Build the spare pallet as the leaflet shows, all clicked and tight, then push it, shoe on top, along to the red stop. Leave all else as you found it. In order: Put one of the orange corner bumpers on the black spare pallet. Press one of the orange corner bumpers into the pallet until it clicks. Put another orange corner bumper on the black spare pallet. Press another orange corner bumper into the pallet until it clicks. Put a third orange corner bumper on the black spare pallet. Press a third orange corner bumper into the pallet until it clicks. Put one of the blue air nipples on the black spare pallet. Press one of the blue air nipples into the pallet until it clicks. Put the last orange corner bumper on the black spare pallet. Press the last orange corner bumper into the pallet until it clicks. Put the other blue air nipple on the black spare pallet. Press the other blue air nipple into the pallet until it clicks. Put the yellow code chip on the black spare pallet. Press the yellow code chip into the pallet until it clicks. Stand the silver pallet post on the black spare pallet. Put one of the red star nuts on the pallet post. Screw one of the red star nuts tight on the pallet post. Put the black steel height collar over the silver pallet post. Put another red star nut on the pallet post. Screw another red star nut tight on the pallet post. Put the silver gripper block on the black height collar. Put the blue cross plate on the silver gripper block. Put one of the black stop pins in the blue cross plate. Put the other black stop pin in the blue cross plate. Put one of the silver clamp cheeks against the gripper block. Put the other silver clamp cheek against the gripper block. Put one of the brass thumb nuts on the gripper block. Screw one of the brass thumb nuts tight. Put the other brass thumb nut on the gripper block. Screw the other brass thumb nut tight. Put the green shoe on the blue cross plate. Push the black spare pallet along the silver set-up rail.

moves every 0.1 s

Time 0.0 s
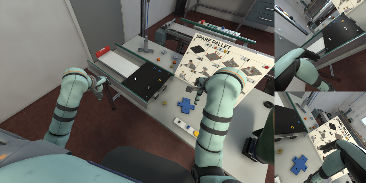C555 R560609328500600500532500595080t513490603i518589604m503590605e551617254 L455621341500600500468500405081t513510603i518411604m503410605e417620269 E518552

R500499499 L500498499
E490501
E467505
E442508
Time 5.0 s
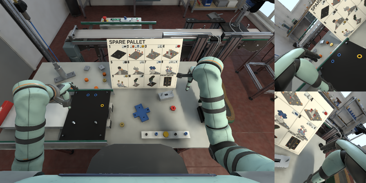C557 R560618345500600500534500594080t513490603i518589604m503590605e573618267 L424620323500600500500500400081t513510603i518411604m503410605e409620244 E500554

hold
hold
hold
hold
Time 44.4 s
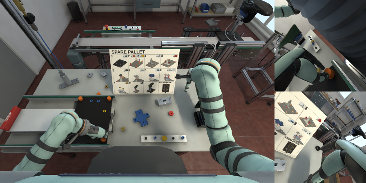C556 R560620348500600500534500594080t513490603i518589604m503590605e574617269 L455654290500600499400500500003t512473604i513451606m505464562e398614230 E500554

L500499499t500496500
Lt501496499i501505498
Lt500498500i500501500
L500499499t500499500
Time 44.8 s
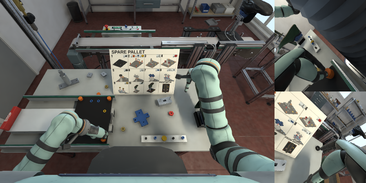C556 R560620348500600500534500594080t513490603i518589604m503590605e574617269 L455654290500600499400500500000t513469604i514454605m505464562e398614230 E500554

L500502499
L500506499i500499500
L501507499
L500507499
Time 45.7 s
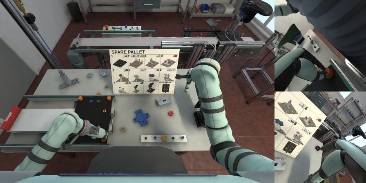C556 R560620348500600500534500594080t513490603i518589604m503590605e574617269 L455656291500600500400500500000t513469604i514452605m505464562e398614230 E500554

L505481500t500503501i499497500e498500504
L520472501t500509501i499491500
L537472502t500511500i499489500
L550482502e524514527
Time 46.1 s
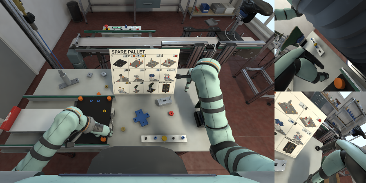C556 R560619348501600500534500594080t513490603i518589604m503590605e574617269 L464646291500600499400500500008t512476605i513446605m505464562e400615236 E500554

L558494502i500496500e538518523
L560502503e544517519
L560507503e547514515
L559512502
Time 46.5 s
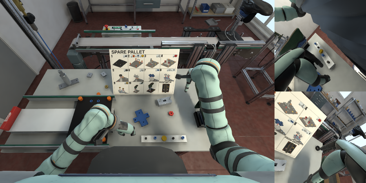C556 R560620348500600500534500594080t513490603i518589604m503590605e574617269 L489647292499600499400499500015t512480604i513442605m505464562e418623245 E500554

L558514502e534504522
L556517502e520498536
L552520502e515493542
L540521502e514493531
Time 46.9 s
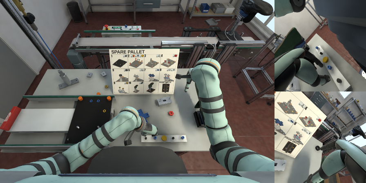C556 R560620348500600500534500594080t513490603i518589604m503590605e574617269 L515655293499600499400499500015t512480604i513442605m505464562e430622260 E500554

L526519501e514497513
L513510500
hold
hold
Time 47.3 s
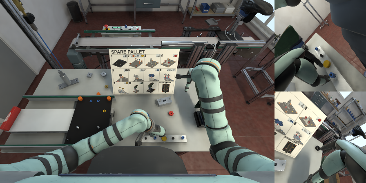C556 R560619348500600500534500594080t513490603i518589604m503590605e574617269 L522661294499600499400499500015t512480604i513442605m505464562e434622263 E500554

hold
hold
L499500499
L499503499
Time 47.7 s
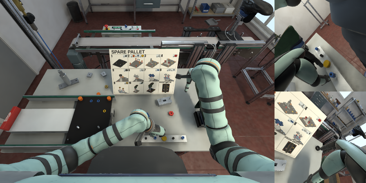C556 R560620348500600500534500594080t513490603i518589604m503590605e574617269 L522661294500600499400500500015t512480604i513442605m505464562e434622263 E500554

L498509500501500500500
L498513500
L499515499
L499515499
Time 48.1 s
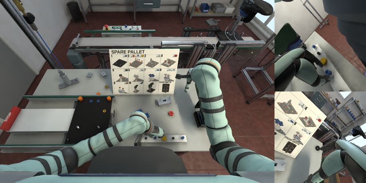C556 R560619348500600500534500594080t513490603i518589604m503590605e574617269 L521667294500600500400500500015t512480604i513442605m505464562e434622262 E500554

L499512499
L499507499
L500502499
hold
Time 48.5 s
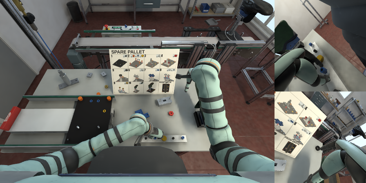C556 R560619348500600500534500594080t513490603i518589604m503590605e574617269 L521671294500600500400500500015t512480604i513442605m505464562e434622262 E500554

hold
Lt500495500i500505500
hold
Lt500495500i500505500
L499499499t500496500i500506500
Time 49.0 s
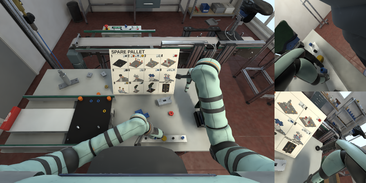C556 R560619348500600500534500594080t513490603i518589604m503590605e574617269 L521671294500600500400500500008t513476604i513446606m505464562e435622262 E500554

Lt500496500i500506500
Lt500496500i500506500
Li500501499
Lt500496499i501506498
Lt501492497i502510496m500500498
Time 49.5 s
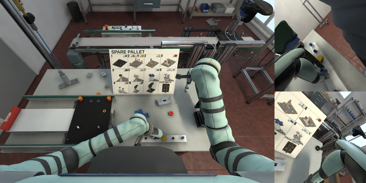C556 R560619348500600500534500594080t513490603i518589604m503590605e574617269 L521671294500600500400500500004t513473605i513449606m505464562e434622262 E500554

Lt501489496i502513496m500500497
hold
Lm500500497
hold
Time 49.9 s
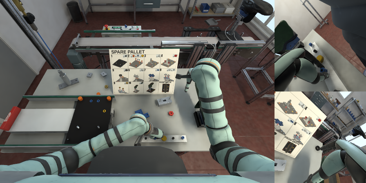C556 R560619348500600500534500594080t513490603i518589604m503590605e574617269 L521671294500600500400500500003t513472604i513451606m505463559e434622262 E500554

Lm500500497
hold
hold
L499488500m500500498
L497477501500499500500
